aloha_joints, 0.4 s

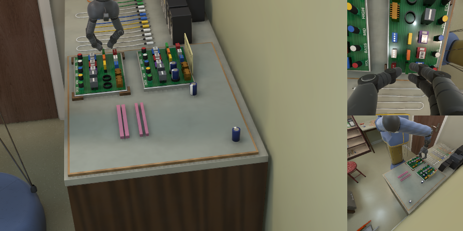R joints 110 7 -109 109 -67 16 2, 605 137 90, -6 0 -100, -98 -16 6, 16, tips 0 -19 176, 15 19 177, -15 19 178. Torso joints 609. Base. Camera 878 -1715 1112, -1 81 -59, 100 0 -3
[1.918, 0.123, -1.901, 1.910, -1.178, 0.286, 0.041, 0.10, 0.000, -0.019, 0.176, 0.015, 0.019, 0.177, -0.015, 0.019, 0.178, 0.609, 0.000, 0.000, 0.000]

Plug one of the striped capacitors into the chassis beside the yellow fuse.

[1.920, 0.206, -1.939, 1.818, -1.201, 0.302, 0.033, 0.11, 0.000, -0.020, 0.176, 0.015, 0.019, 0.178, -0.015, 0.019, 0.178, 0.608, 0.000, 0.000, 0.000]
